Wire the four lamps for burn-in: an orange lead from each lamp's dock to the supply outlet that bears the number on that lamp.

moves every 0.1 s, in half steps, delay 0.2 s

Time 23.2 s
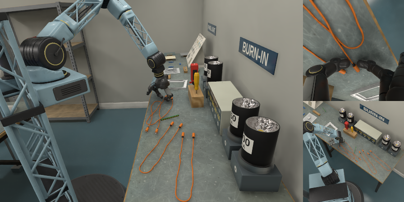C525 R508635540511598519435493575014t500480658i530625656m500518660r470625656e436476553

R502500501t500503500m500495500
R502500501t500504500m500495500
Rt500504500m500495500
Rt500504500m500495500
Rt500504500m500500499
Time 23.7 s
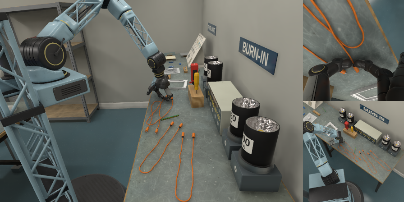C525 R508636540511598519435493575003t500485658i530625656m500511660r470625656e436476553

Rt500505499m500501499
R500502500t500505499
Rt500505499
R500500500
R500498500t500505499
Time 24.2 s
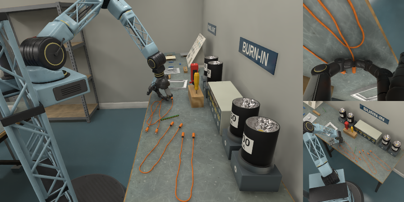C525 R508636540511598519435493575000t500490658i530625656m500511661r470625656e436476553

R500494500t500501498i500498502m500495497r500498502
R500486500t500503497i500494505m500491495r500494505
R500480500t500504496i500493506m500489494r500493506
R500472500t500503498i500493506m500493497r500493506
R500466500t500503498i500492506m500494497r500492506
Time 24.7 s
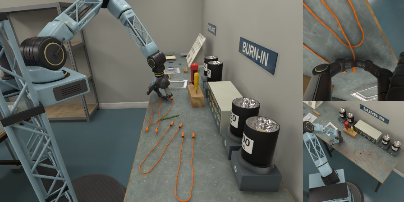C525 R508634540511598519435493575000t500491658i530623658m500512661r470623658e435475553

R500460500i500492506r500492506
R500464500i500493505r500493505
R500478500i500493504r500493504
hold
Ri500496502r500496502
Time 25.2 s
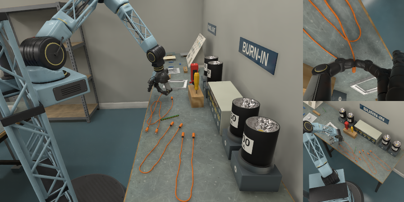C525 R508625540511598519435493575000t500490658i530612667m500512661r470612667e432468550

R500498500i500495503r500495503
R500498500i500496502r500496502
hold
hold
hold
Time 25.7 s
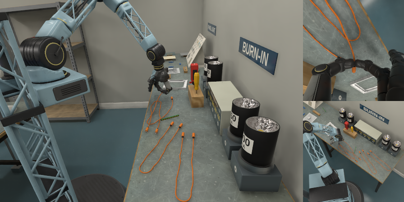C525 R508624540511598519435493575000t500490658i530604672m500512661r470604672e431467550

R507492504500502500500
R514482512502506501500
R526464522503512502500
R537450531504516505500
R549442542507522507500
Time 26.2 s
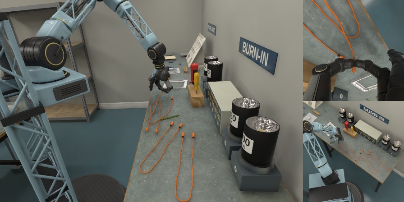C525 R510622542511598519437492577000t500490658i530602672m500512661r470602672e431467549

R556442549507526507500e496502502
R563452554510530507500e502514508
R565466557510532507500t500504497i500497502m500493496r500497502e513522509
R571484559510532507500i500495503m500492496r500495503
R573498560513532506500t500505497i500494503m500491495r500494503
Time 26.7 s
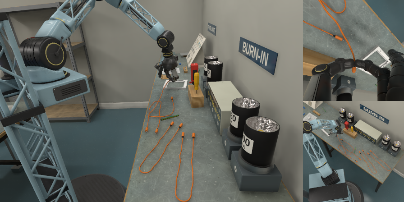C525 R525608554510597523458483589000t500490658i530602672m500512661r470602672e430466549

R570516561514534504500m500490495
R570530558512532503500t500506496i500497501m500489494r500497501
R566544556513530502500i500498501r500498501
R563554549512528501500
R560554540510524499500
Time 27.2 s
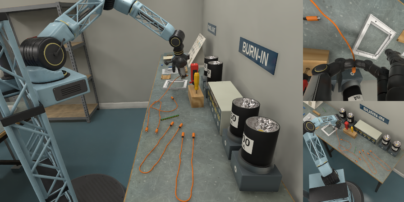C525 R544611571512595529488473595000t500490658i530596676m500511661r470596676e439478552

R555550529508518498500
R548540515506510499500
R538530504504504498500
R526518500504502498500
R516510498
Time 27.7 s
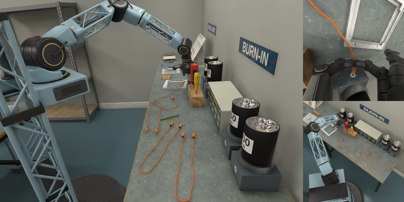C525 R559623579516593532504467594000t500490658i530595676m500511661r470595676e449495554

Rt500505497i500499500m500490495
Rt500504498m500493497r500499500
Rt500503498i500503499m500494497r500502499
Ri500506498r500505498
Ri500506497r500506497
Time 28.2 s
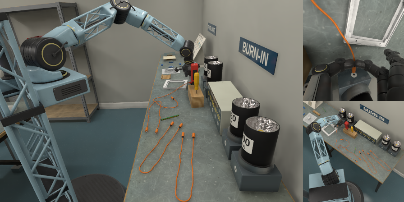C525 R561625579517593533504466594000t500490658i530594676m500511661r470594676e453498553

R503500499i500504498r500505498
R509502501r500503498
R515506503i500502499r500502499
R518506505
R518506505
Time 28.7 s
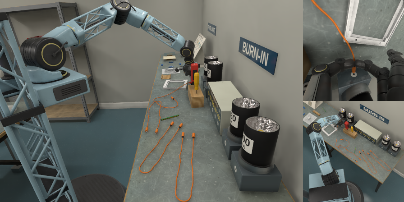C525 R563625579517593533504466594000t500490658i530601673m500511661r470601673e453498552

R515506503
R509506501
R508502503
R506502502
R507504500
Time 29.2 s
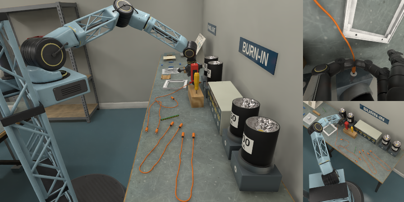C525 R567627580517593533504466594000t500490658i530602673m500511661r470602673e456502552

R506502499
hold
R503498499t500504497i500498501m500493496r500498501
Rt500505497i500496502m500492496r500496502
Ri500495503m500491495r500495503
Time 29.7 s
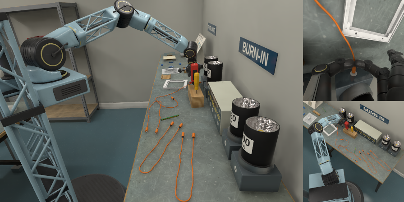C525 R568628580517593533504466594000t500490658i530602673m500511661r470602673e457503551

Rt500506496i500495502m500490494r500495502
R503500499500498500500m500489494
R503500502500496500500
R505500503500492500500i500499500r500499501
R505498503500492500500
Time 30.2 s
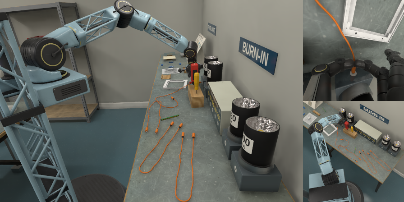C525 R568628580517593533503466594000t500490658i530595676m500511660r470595676e457503551

R507498500500494500500
R510500499
R513500499
R513500499
R515498495
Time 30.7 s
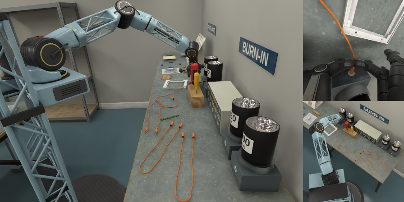C525 R568628581515593534499466594000t500490658i530595676m500511660r470595676e459504550

R516498494
R518498495
R515498495
hold
hold
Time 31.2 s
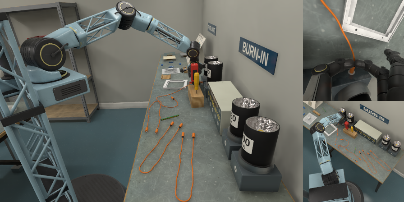C525 R570628581515593534499466594000t500490658i530595676m500511660r470595676e460506550

R509498497t500507496
R507498497
R503498499
R500498500
R497500501
R496500499
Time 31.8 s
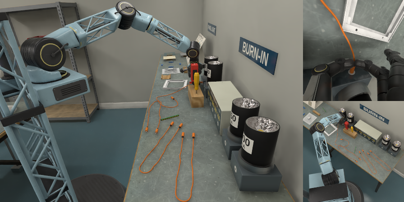C525 R570628581515593534499466594000t500490659i530595676m500511660r470595676e460506550

hold
hold
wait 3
R499500502
hold
hold
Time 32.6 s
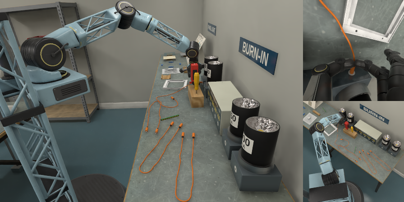C525 R569628581516593534499466594000t500490659i530595676m500511660r470595676e459505550

hold
Rt500505496i500503499m500491495r500503498
Rt500499498i500514493m500498497r500514492
Rt500491499i500519490m500505499r500522487
Rt500489500i500522486m500508500r500521487
Rt500490500i500518487m500509501r500516489
Rm500505501r500510492
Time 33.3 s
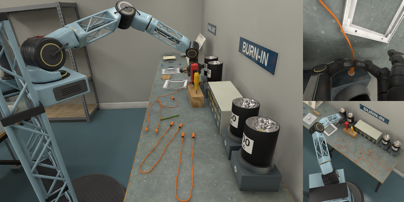C525 R569628582515593534499466594000t500488658i530606670m500511659r470607670e459505550

Rt500498500i500506495
hold
hold
hold
R498496499
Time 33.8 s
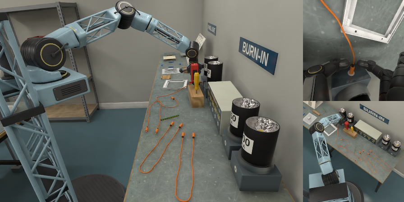C525 R569628582515593534499466594017t500479658i530624657m500519660r470624658e459505550

R497490501
R493478500
R488468499500498500500
R477460495500494500500
R462456489497488501500
R443458484494482501500
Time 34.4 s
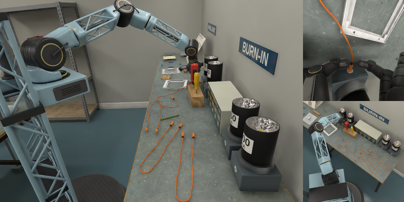C525 R567624582515593534498466594017t500479658i530624657m500519660r470624658e457501550

R425464479494476501500
R413468472494470501500
R406472469493468500500
R404474470492468502500
R404476470492466502500
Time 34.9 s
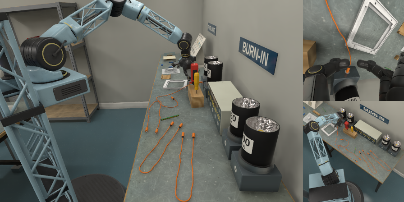C525 R551613577510594534480469593017t500479658i530624657m500519660r470624657e447486551

R414478467492466502500
R425482465492466502500
R438488464491464499500
R452494461491464499500
R459496461493464500500
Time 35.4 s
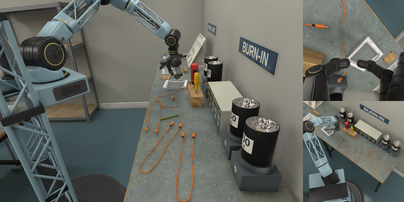C525 R527607568501596529452475584017t500479658i530624657m500519660r470624657e435470550

R465500458492464497500
R470500459492464497500
R469500460492464497500
R472500460492464497500
R473500458495464497500
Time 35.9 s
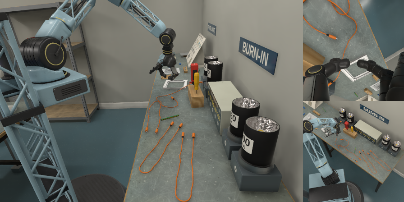C525 R515606557495597523426481564017t500479658i530624657m500519660r470624657e431464547

R480506458495464497500
R493512457493464496500
R509520458494466494500
R523526455496466495500
R533530450496464495500
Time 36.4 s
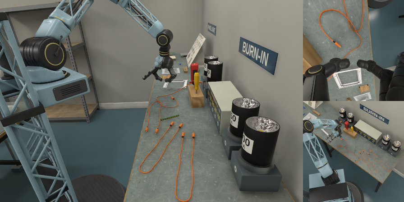C525 R510608546493599515408488536017t500479658i530624657m500519660r470624657e431460544

R540534450497464493500
R538536453497466493500
R538536458497470493500
R531540468499474494500
R520542480498480496500
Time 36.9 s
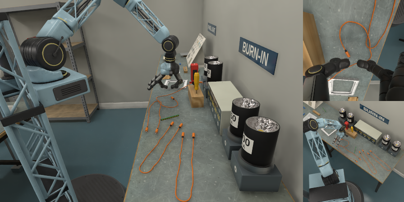C525 R518616533494599510400493504017t500479658i530624657m500519660r470624657e443465541

R513542492498488496500
R504540501
R501532503
R498522503
R499512504
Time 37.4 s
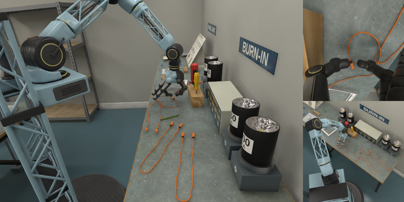C525 R523627528495600508401496488017t500479658i530624657m500519660r470624657e451473540

hold
R500500500
hold
hold
hold
R502502504500498500500
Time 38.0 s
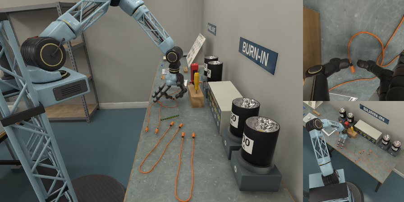C525 R523630529496600508401497488017t500479658i530624657m500519660r470624657e452475541

R503506507
R502506508
R502506508500498500500
R502506508
R502508508
R502508508
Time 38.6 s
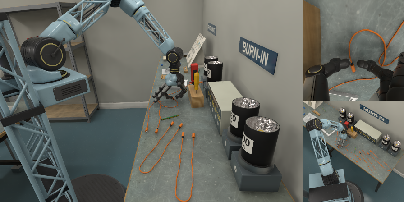C525 R524632531496600508401497487017t500479658i530624657m500519660r470624657e452476542

R501506506500498500500
R501508506
R501508503
R499508502
R500508500
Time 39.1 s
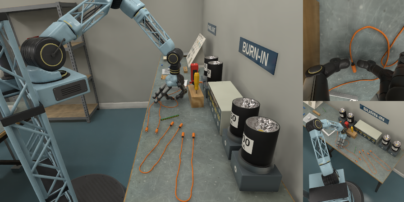C525 R524634532495600508401496485017t500479658i530624657m500519660r470624657e453478543

R500508500
R500506500
hold
hold
hold
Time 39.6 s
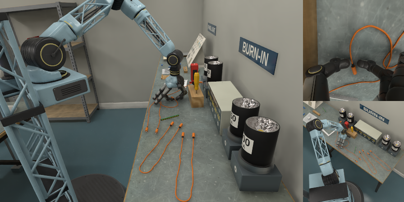C525 R524636533495600508401496485017t500479658i530624657m500519660r470624657e454479543

hold
hold
R501500498
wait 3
R500498500t500504500m500496500
R500496500t500506500m500495500
Rm500495500
Rt500504500m500495500
Rt500503500m500495500
R501500503t500503500m500495500
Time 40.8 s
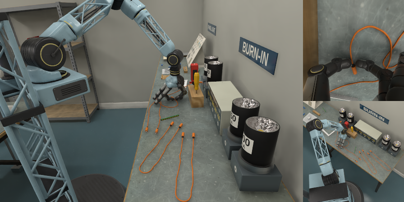C525 R524635532495600508401497485008t500483658i530624657m500515660r470624657e453479543

Rt500504500m500495500
Rt500504500m500495500
Rt500504500m500495500
Rt500505499m500494499
Rt500505499
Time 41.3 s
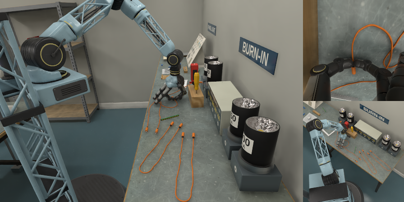C525 R524635533495600508401496485000t500487658i530624657m500508661r470624657e453479543

Rt500503497i500499501m500494496
R500498500t500505496i500496504m500491494r500497503
R500494500i500494505m500491495r500494505
R500486500t500505497i500492507m500493496r500492506
R498480499i500494505r500492506
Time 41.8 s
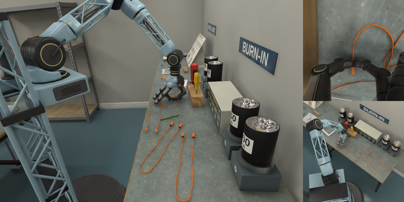C525 R524635533495600508401496485000t500488659i530624658m500508662r470624658e453479543

R500472500i500496503r500492506
R500466500r500492505
R500462500r500492505
R500464500i500499501r500494504
R500476500i500498501r500494503
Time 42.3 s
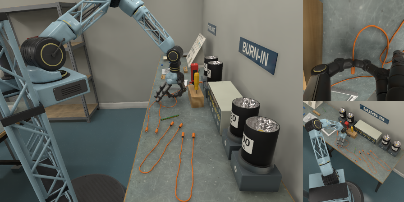C525 R524629533495600508401497485000t500488659i530613667m500508662r470612667e451475542

hold
hold
Ri500497502
R501498498i500496503
R501494496502504501500
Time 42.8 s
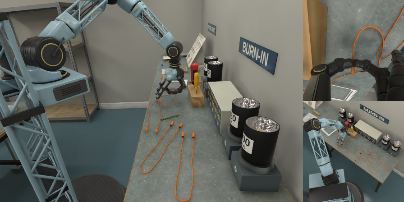C525 R524624533495600508401497485000t500488659i530611668m500508662r470602672e449472542

R498490492501508503500i500498501
R498484484499514504500i500501499
R497478479500520507500i500501499
R495476471503528509500i500499500m500492496r500500501
R497478465503532509500i500496502m500491495r500497502
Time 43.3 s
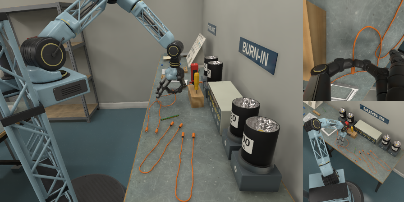C525 R524622531494599508400495491000t500488659i530607671m500508662r470602672e449471541

R498486463505534511500t500506496i500494503m500490494r500495503
R498494463504534512500t500507496i500493504m500489494r500494503
R498498460505534511500i500493504m500488493r500495502
R497498462507534512500t500508495i500494503
R497498462507534512500r500498501
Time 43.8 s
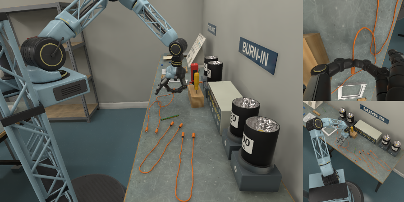C525 R523618522488598514403486520000t500488659i530602673m500508662r470599675e452469537

R498502460507534512500
R497502462508534510500i500498501
R497500462506534509500
R497498462505534511500r500499500
R497500462507534512500
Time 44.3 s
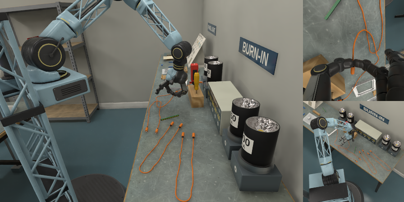C525 R522618512485596524417474549000t500488659i530596676m500508662r470595676e459469529

R500502460508534510500
R505502460508534510500
R512502460507534507500
R520504458508534506500
R530506458511534505500
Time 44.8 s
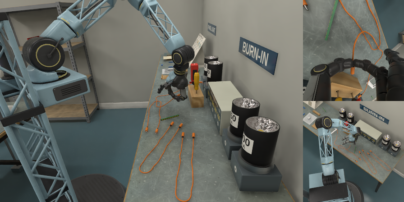C525 R522618502486593535439464571000t500488659i530595677m500508662r470594676e467469521

R538506458512534503500
R540506457512534503500
R540506457511534502500
R540508457512534501500
R539506459512534501500
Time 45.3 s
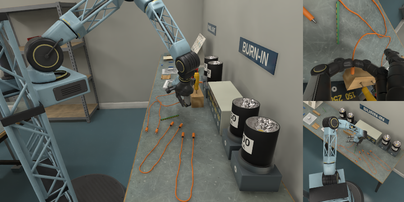C525 R531619491495588547467454582000t500488659i530595677m500508662r470594676e477472510

R539506459511532502500
R540508462511530502500
R543514468509526501500
R541516474507518500500
R537518484503510499500
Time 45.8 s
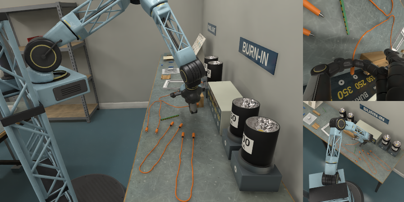C525 R542621480508583555494445584000t500488659i530595677m500507662r470594676e485476498

R532516492501506498500
R523512498
R514508497
hold
hold
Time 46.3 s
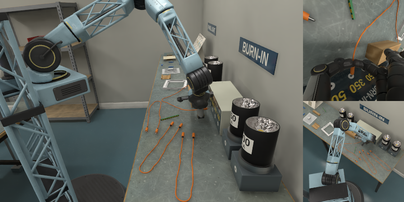C525 R551625476513581557502443582000t500488659i530595677m500507662r470594676e490482493

R499500502
hold
hold
hold
R509506504
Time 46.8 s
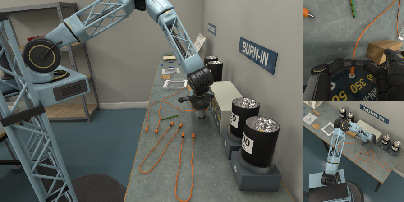C525 R552626476514581557502443582000t500488659i530595677m500507662r470594676e490483493

R519510508
R519510508
R511504505e503512507
R506504502
R508504503
